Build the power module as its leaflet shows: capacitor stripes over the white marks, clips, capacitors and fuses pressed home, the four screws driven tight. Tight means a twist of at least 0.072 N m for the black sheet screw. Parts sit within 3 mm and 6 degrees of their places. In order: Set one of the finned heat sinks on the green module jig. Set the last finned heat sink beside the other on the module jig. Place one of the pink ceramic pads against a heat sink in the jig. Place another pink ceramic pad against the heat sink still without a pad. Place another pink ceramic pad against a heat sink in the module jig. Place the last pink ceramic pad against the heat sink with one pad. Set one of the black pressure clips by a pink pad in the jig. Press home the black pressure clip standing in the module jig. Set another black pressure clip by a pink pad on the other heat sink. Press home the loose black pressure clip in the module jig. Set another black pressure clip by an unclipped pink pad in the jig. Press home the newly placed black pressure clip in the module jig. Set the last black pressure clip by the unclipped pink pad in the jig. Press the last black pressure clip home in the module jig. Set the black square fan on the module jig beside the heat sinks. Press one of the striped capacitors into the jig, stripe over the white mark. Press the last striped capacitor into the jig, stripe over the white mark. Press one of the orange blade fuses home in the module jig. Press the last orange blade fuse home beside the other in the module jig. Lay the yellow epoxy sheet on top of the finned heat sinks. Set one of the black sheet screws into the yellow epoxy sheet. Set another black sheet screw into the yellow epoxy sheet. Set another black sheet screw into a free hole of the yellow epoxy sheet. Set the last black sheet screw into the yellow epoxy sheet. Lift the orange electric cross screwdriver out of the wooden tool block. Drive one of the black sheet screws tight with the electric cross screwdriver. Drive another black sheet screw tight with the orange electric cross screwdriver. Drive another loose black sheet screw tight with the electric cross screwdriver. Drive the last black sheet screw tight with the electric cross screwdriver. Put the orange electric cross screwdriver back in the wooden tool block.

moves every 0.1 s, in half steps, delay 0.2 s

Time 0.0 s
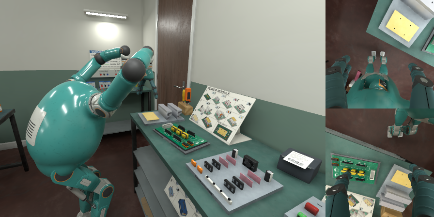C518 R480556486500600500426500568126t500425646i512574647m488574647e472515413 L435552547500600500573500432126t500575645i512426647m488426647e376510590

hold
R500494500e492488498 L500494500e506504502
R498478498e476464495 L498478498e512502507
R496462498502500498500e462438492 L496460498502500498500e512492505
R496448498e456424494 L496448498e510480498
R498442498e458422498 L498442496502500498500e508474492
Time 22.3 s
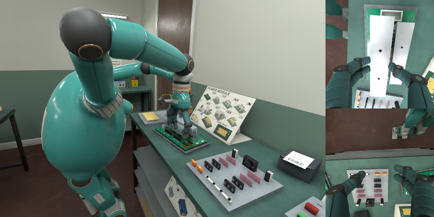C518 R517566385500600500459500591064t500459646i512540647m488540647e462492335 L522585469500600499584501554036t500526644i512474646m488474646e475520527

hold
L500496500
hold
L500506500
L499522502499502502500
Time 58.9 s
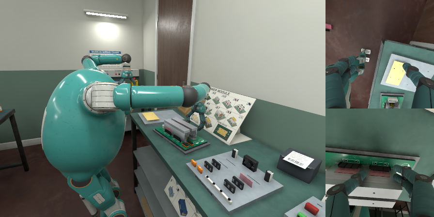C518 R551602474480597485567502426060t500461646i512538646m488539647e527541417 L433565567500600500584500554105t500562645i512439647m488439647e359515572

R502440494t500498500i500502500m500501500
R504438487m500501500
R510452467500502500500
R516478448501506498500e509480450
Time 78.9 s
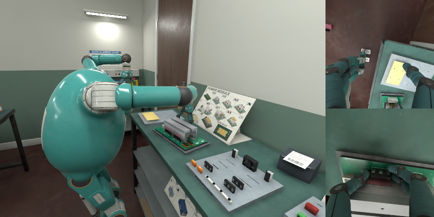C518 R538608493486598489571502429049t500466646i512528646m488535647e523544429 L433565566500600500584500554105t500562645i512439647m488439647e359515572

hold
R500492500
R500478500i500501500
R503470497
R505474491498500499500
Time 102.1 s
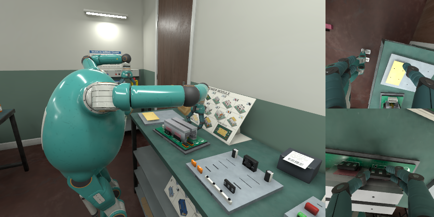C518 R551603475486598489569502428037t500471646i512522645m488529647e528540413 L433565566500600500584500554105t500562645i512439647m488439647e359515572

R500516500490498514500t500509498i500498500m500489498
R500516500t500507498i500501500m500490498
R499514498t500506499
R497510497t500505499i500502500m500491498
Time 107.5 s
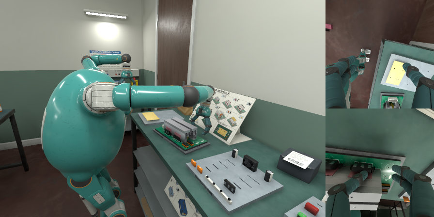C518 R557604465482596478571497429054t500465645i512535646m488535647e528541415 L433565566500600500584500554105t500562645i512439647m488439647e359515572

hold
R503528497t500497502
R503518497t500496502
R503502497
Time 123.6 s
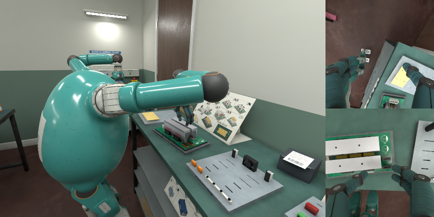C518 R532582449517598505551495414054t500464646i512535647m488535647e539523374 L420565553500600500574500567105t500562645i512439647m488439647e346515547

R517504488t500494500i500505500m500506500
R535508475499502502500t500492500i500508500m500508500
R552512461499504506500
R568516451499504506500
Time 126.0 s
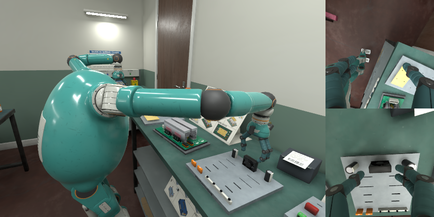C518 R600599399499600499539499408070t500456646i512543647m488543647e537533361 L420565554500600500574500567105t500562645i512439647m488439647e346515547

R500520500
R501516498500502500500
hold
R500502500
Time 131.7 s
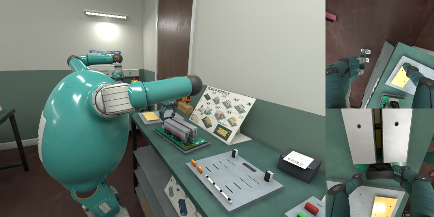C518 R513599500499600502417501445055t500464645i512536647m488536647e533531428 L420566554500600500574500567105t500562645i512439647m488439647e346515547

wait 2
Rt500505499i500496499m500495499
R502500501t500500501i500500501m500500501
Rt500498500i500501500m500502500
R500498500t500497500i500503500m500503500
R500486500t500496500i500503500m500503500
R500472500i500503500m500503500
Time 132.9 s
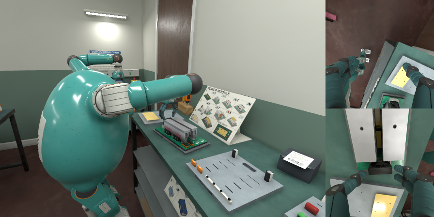C518 R513595500500600502417501445065t500459646i512540647m488541647e533529427 L420565554500600500574500567105t500562645i512439647m488439647e346515547

hold
R501480498t500504500i500496500m500496500
R502462496t500512500i500488500m500488500
R511460486t500512500
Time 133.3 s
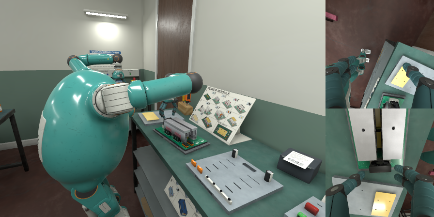C518 R513593500500600502417501445066t500458646i512541647m488541647e533528427 L420566554500600500574500567105t500562645i512439647m488439647e346515547

R524472469t500512500i500488500m500488500
R538488454498502499500t500504499i500497499m500497499
R550502440497504501500t500514496i500489497m500489497
R562508423499504502500t500502499i500498499m500498499
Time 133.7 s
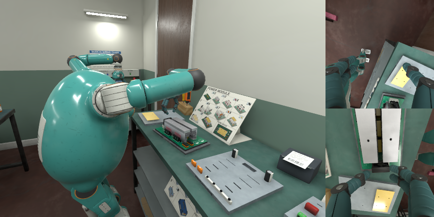C518 R517585496500600502417501445041t500471646i512528647m488529647e534524423 L420565554500600500574500567105t500562645i512439647m488439647e346515547

R571510410500504500500t500512497i500490498m500490498
R576512404498504499500t500497502i500501501m500500501
R576512404498504499500t500504500i500497500m500497500e511498401
R575510405500504500500t500495502i500503501m500503501e503496403
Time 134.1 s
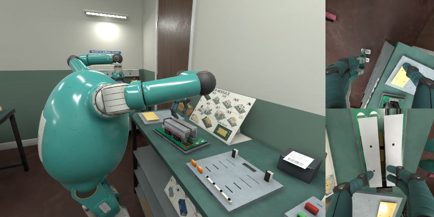C518 R531587478500600502415501448025t500479643i512522645m488522645e540525405 L420565554500600500574500567105t500562645i512439647m488439647e346515547

R578510404498504499500i500502501m500502501e496500407
R579512403498504499500e493502414
R579514403497506501500e489502419
R576512404
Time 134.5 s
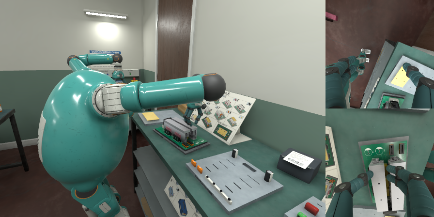C518 R548589456500600501413501450030t500476645i512523646m488523646e541525383 L420565554500600500574500567105t500562645i512439647m488439647e346515547

R577508406500504500500
R578512404498504499500
R578512404498504499500
R578512404498504499500
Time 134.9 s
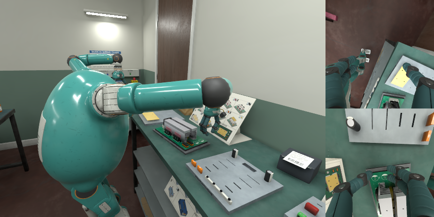C518 R563592437499600500412499453031t500476645i512524646m488524646e538525367 L420565554500600500574500567105t500562645i512439647m488439647e346515547

R578510404499506497500
R578510404
R578512404500504500500e494502486
R578512404500506500500
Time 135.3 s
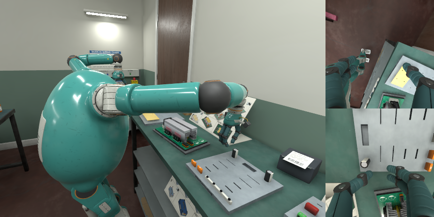C518 R582595413500600499410499456031t500476645i512524646m488524646e534527357 L420565554500600500574500567105t500562645i512439647m488439647e346515547

R576510408
R569510414498504499500
R561510425
R546508442499502497500
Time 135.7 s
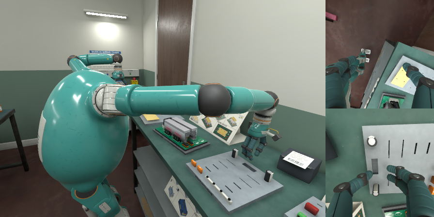C518 R599597391499600500409499459031t500476645i512524646m488524646e534529356 L420565554500600500574500567105t500562645i512439647m488439647e346515547

R533506460
R519502480
hold
R500500500498502499500
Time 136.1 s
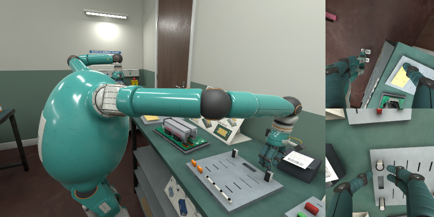C518 R608599380499600499408499461031t500476645i512524646m488524646e536533360 L420565554500600500574500567105t500562645i512439647m488439647e346515547

R500500500
hold
R500502500
R500514500t500503499i500497499m500497499
R500528500498498499500t500499500i500500501m500500501
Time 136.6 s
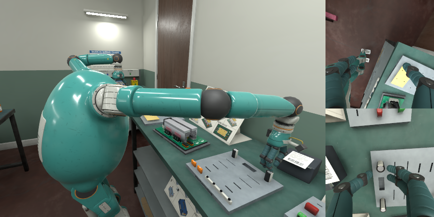C518 R608599379500600499408499461031t500476645i512524646m488524646e537533361 L420565554500600500574500567105t500562645i512439647m488439647e346515547

R500532500t500503500i500498500m500498500
R500530500t500499501i500501501m500501501
R500524500
R500516500
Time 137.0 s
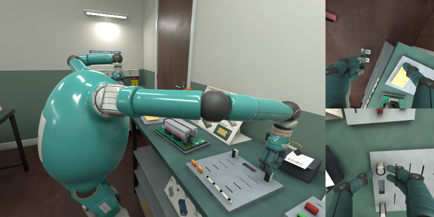C518 R608603379500600498408499460030t500476645i512523647m488523647e537535361 L420566554500600500574500567105t500562645i512439647m488439647e346515547

R500508500
hold
hold
Rt500505500i500495500m500495500
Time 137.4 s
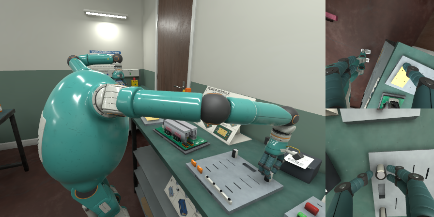C518 R608607379500600498408499460030t500476646i512523647m488523647e537537361 L420565554500600500574500567105t500562645i512439647m488439647e346515547

Ri500494500m500494500
Rt500505500i500494500m500494500
Rt500505500i500494500m500494500
Rt500505500i500495500m500494500
Rt500510496i500491497m500491497
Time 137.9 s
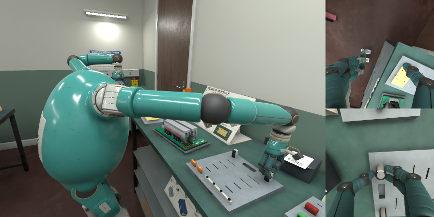C518 R608607379500600498408499460021t500480646i512518647m488519647e537537361 L420565554500600500574500567105t500562645i512439647m488439647e346515547

Rt500520491i500484493m500484493
Rt500522489i500483492m500483492
R500496500t500518491i500486494m500485493
R499480502t500519492i500486495m500484494
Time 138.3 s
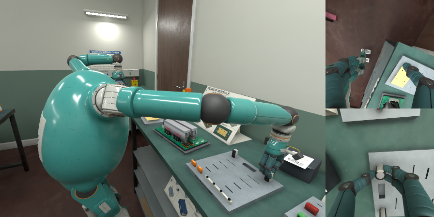C518 R608607379500600498408499460016t500483646i512516647m488516647e537537361 L420565554500600500574500567105t500562645i512439647m488439647e346515547

R496462505
R486458515500498500500t500519491i500485494
R473466532
R460480550500496500500
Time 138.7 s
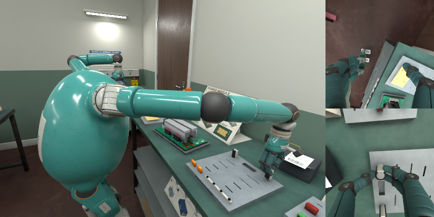C518 R608603380500600498408499461015t500484645i512515647m488516647e537534360 L420565554500600500574500567105t500562645i512439647m488439647e346515547

R447490568500494500500t500518492
R433496583500494500500
R424496592502494501500e495480496
R419496598502494501500
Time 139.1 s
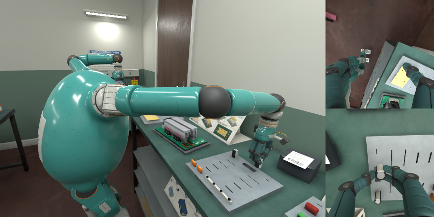C518 R600598390501600498409500458015t500484645i512515647m488516647e534530356 L420565554500600500574500567105t500562645i512439647m488439647e346515547

R418496600502492501500i500485494
R420496599501492503500
R420496599501492503500
R420496601502492501500
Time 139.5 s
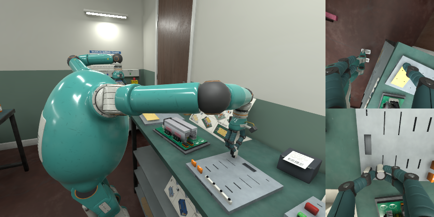C518 R582597412502600499412501453015t500484645i512515647m488516647e534527356 L420565554500600500574500567105t500562645i512439647m488439647e346515547

R420496599502494501500e517496551
R427494589502494501500
R435496578502494501500
R448502561501496503500
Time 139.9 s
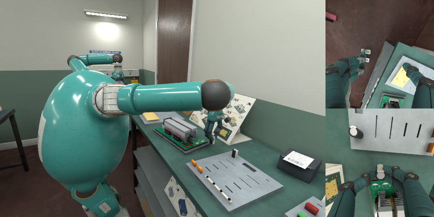C518 R565596434501600500414501448015t500484645i512515647m488516647e538527365 L420565554500600500574500567105t500562645i512439647m488439647e346515547

R464506547502496501500
R476518531
R488528516
R495522506
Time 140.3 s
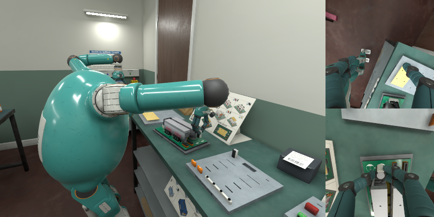C518 R553597449501600500416501445015t500484645i512515647m488516647e540528375 L420566554500600500574500567105t500562645i512439647m488439647e346515547

hold
hold
R499510497496498505500
R500518496491494505500
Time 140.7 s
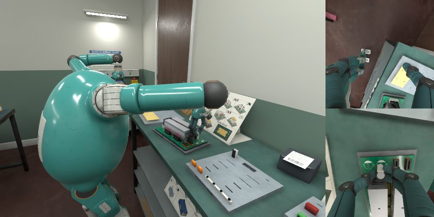C518 R551601451501600501417501445015t500484645i512515647m488516647e541530377 L420565554500600500574500567105t500562645i512439647m488439647e346515547

R499518497
R501512498
R500510500499500502500
R500510500
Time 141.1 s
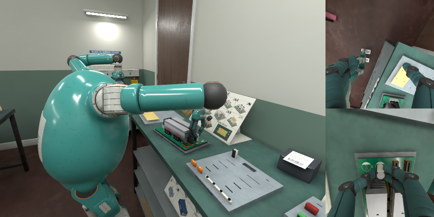C518 R551603451499600497418497443015t500484645i512515647m488516647e541531379 L420566554500600500574500567105t500562645i512439647m488439647e346515547

R500512500
R500514500
R500518500
R498520499
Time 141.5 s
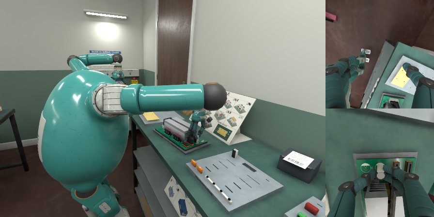C518 R551605451498600497418497443015t500484645i512515647m488516647e541532380 L420565554500600500574500567105t500562645i512439647m488439647e346515547

R499522497m500483493
R501522498
R500520500
R500518500t500520491i500483493m500482493
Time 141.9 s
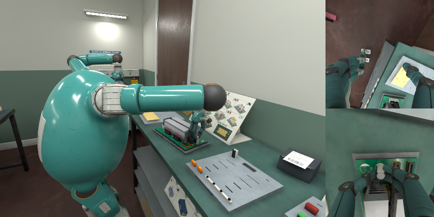C518 R551606451498600497418497443014t500484645i512515646m488516647e542533380 L420566554500600500574500567105t500562645i512439647m488439647e346515547

R500512500t500521491i500482493m500481493
R500506500t500521490
hold
R500506500
